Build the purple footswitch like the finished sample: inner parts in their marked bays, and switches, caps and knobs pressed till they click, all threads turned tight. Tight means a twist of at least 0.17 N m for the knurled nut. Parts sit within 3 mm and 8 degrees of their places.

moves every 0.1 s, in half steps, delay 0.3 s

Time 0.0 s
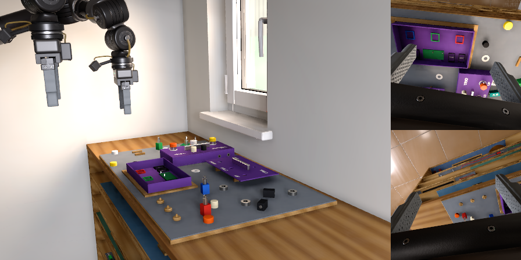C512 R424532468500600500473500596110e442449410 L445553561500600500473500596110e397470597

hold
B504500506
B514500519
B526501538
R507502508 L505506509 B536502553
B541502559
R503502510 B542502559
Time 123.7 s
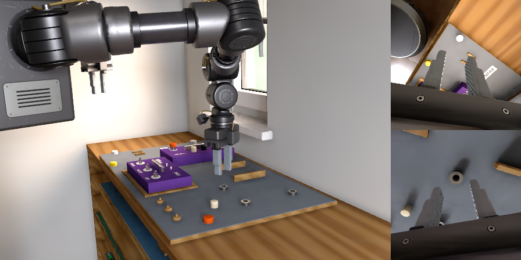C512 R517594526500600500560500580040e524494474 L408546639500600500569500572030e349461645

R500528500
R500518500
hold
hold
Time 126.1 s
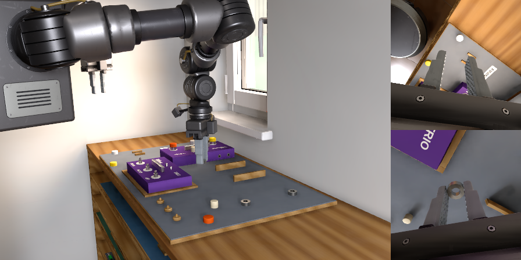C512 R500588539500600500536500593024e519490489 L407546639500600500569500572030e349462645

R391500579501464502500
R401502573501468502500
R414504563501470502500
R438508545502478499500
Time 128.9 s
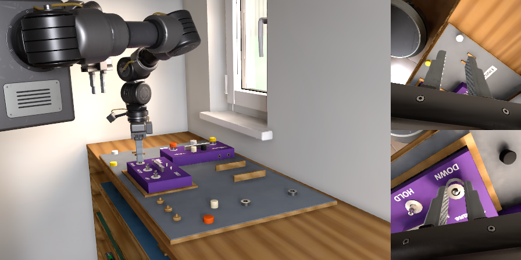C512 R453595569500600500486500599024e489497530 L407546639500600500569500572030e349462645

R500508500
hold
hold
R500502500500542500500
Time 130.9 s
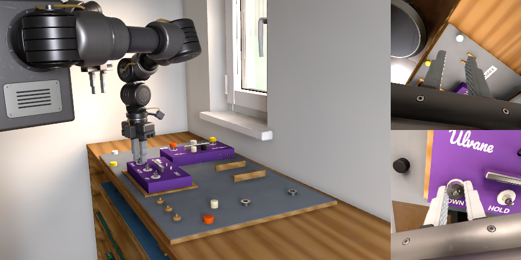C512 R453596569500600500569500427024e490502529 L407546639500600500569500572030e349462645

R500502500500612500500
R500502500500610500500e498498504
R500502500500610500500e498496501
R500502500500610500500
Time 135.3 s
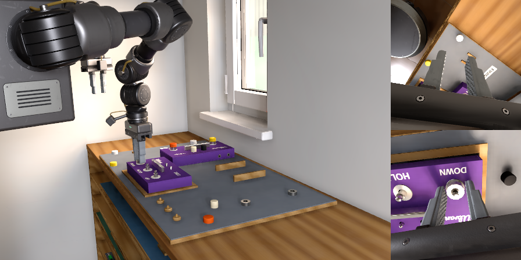C512 R452596569500600500448500585029e483487533 L407546639500600500569500572030e349462645

hold
R500500500500546500471
R500500500500592500500
R500500500500614500500
R500500500500618500500
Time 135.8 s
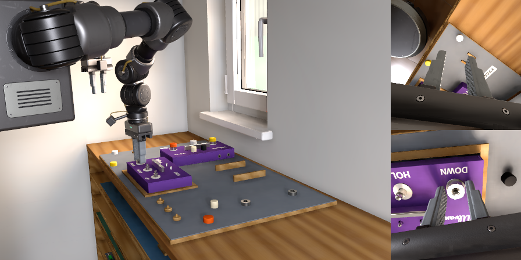C512 R453596569500600500447500585029e483487533 L408546639500600500569500572030e349462645

R500500500500618500500
R500500500502618499500
R500500500500618500500
R500500500500618500500
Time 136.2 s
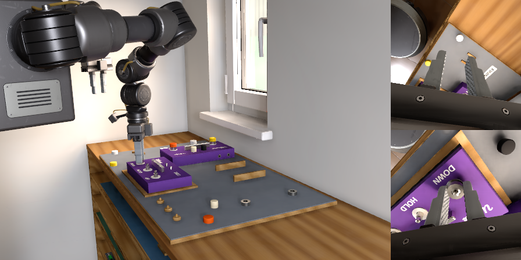C512 R453596569500600500517500599022e487492532 L408546639500600500569500572030e349462645

R500500500500616500500e507522496
R500500500499616498500
R500500500499616498500
R500500500499616498500e498506501
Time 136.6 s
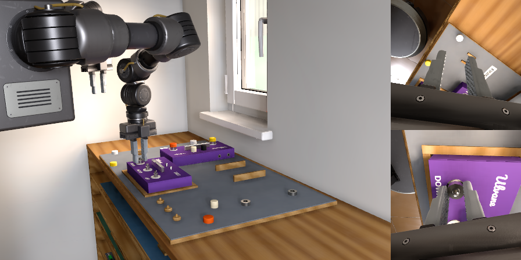C512 R453596569500600500584500554022e489499530 L408546639500600500569500572030e349462645

R500500500500614500500e500498500
R500500500500616500500e498490504
R500500500499618498500
R499500498499618498500e498502501
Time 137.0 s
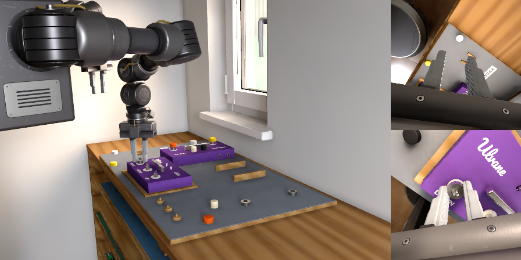C512 R453596569500600500597500474022e490503529 L408546639500600500569500572030e349462645

R499500498500616500500e502504499
R500500500500616500500e500496500
R500500500499616498500e499500498
R500500500499618498500e497496502
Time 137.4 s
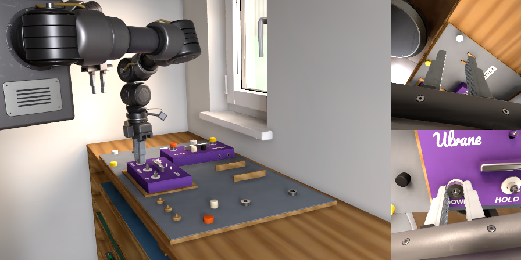C512 R453596569500600500546500411022e490502529 L408547639500600500569500572030e349462645

R500500500500618500500e500498500
R500500500500618500500e499504503
R500500500500616500500e499502503
R500500500500618500500
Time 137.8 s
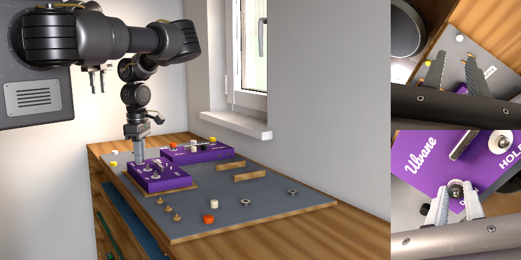C512 R453596569500600500466500406022e490502529 L408546639500600500569500572030e349462645

R500500500500616500500e500500500
R500500500500608500500e500498500
R500500500500570500500
hold
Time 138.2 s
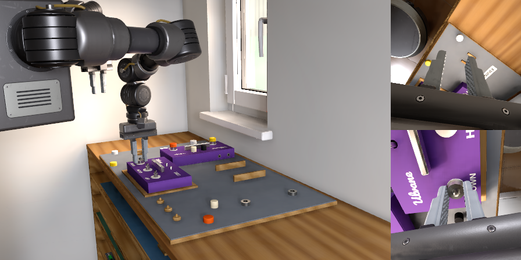C512 R453596569500600500404500472022e491503529 L408546639500600500569500572030e349462645

hold
hold
R500500500500454500510
R500500500500408500507e493476508
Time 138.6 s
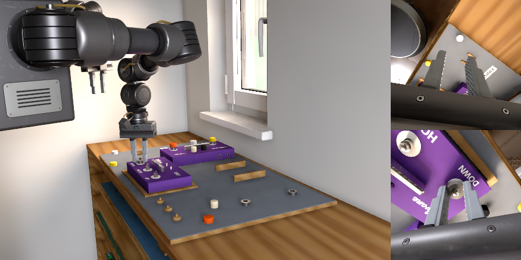C512 R453596569500600500401500512022e491503529 L407546639500600500569500572030e349462645

R500500500500386500500
R500500500500384500500
R499500498500384500500e489466509
R500500500500384500500
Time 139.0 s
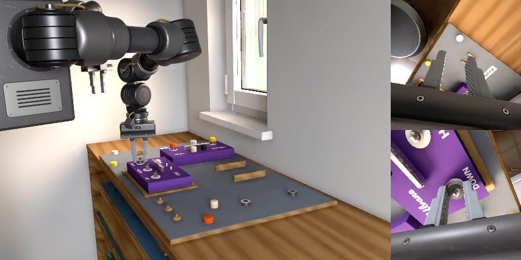C512 R453596569500600500404500472029e490500530 L408546639500600500569500572030e349462645

R500498500500382500500
R500498500500384500500
R500500500500382500500
R500500500500384500500e493486504
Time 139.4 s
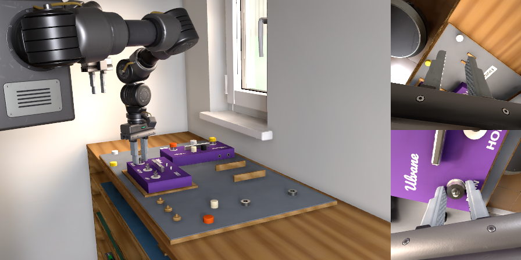C512 R453596569500600500447500415029e488495531 L408546639500600500569500572030e349462645

R500500500501384502500
R499500498500382500500e502498499
R500498500500384500500e503506498
R500500500500384500500e503504498
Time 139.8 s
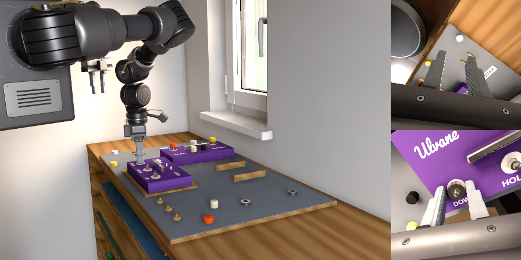C512 R453596570500600500536500407029e485490532 L408546639500600500569500572030e349462645

R500500500500384500500e502500499
R499500498500384500500e500498500
R499500498500382500500e502500499
R502500499500382500500e500498500
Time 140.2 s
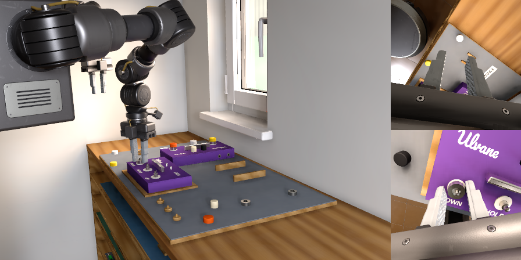C512 R453596570500600500589500454029e486490532 L408547639500600500569500572030e349462645

R500500500500384500500e502498499
R500498500500384500500e500498500
R500498500501384502500e503504498
R500500500501382502500
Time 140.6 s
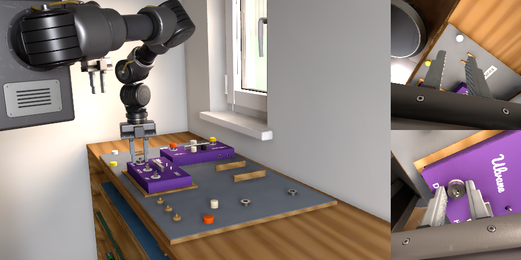C512 R453596569501600500594500535029e485490532 L408546639500600500569500572030e349462645

R500502500500382500500e502502499
R500500500500382500500
R500498500500384500500
R500498500500390500500
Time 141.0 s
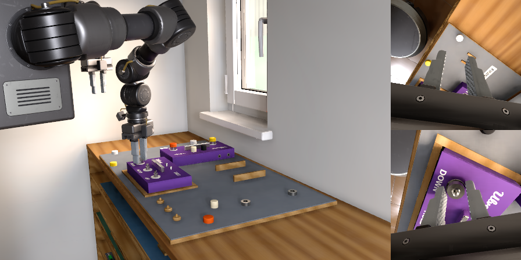C512 R453596569500600500539500592029e486490532 L408546639500600500569500572030e349461645

R499500498500428500500
hold
hold
hold
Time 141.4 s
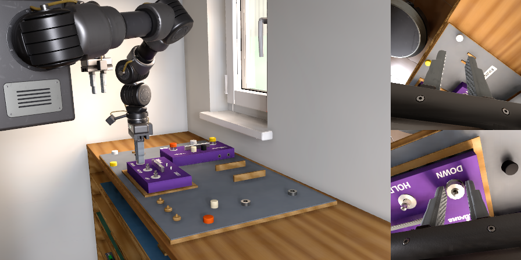C512 R452596569500600500459500591029e484487533 L408546639500600500569500572030e349462645

R500500500500546500471
R500500500500592500500
R500500500500616500500
R500500500500616500500
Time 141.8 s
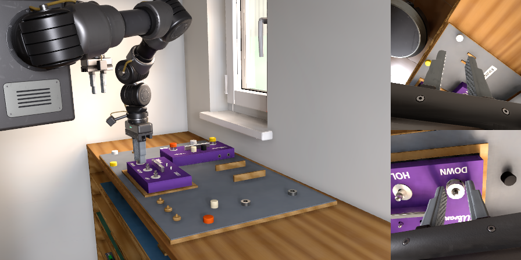C512 R453596569500600500448500586029e483486533 L408546639500600500569500572030e349462645

R500500500500616500500
R500500500500616500500
R500500500500616500500
R500500500500616500500
